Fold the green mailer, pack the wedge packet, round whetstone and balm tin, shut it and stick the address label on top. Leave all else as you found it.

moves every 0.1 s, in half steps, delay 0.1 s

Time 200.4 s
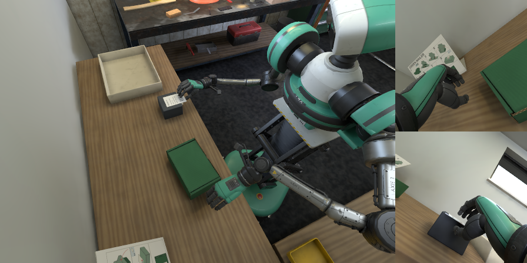C556 R485697444427547450461412474030t515524624i521570625m505569625r487570621l473572609e607682462 L521684303475596487586528543030t515476625i521430625m504431626r488431621l473428610e619627265

hold
Rt500504500i500495500m500495500r500496500l500495500
Rt500504500i500495500m500495500r500496500l500495500
Rt500504500i500495500m500495500r500496500l500495500
Ri500495500m500495500r500496500l500495500
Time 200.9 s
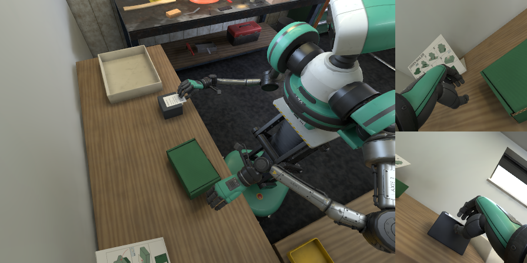C556 R485697444427547450461412474018t515529624i521563625m504562626r487565621l473565609e607682462 L521684303475596487586528543030t515476625i521430625m504431626r488431621l473428610e619627265

Rt500504500i500495500m500494500r500496500l500495500
Rt500504500i500495500m500494500r500496500l500495500
Rt499504500i500494500m500494500r500496500l500495500
Rt499504500i500494500m500494500r500495500l500495500
Rt500504500i500494500r500495500l500495500
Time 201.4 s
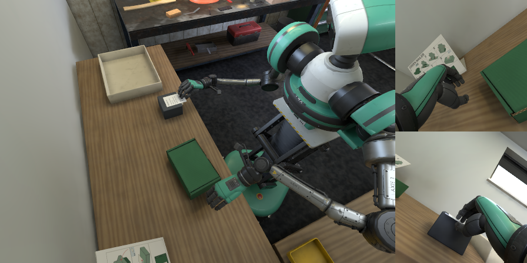C556 R485697444427547450461412474005t515535624i521555626m504554626r487559621l473558609e607682462 L521684303475596487586528543030t515476625i521430625m504431626r488431621l473428610e619627265

Rt500504500m500499499r500495500l500496500
Rt501504498i500497498m500498498r500492500l500493500
Rt501511496i500494497m501496497r500492500l500495500
Rt502516494i499491496m501494498
Rm501494498r501497499
